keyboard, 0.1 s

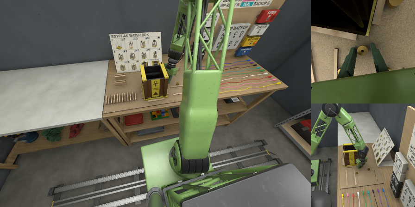R 90 594 664, -19 97 -14, -60 0 80, 39. Camera 599, 0 81 59, 100 0 0

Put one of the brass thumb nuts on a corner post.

> x25
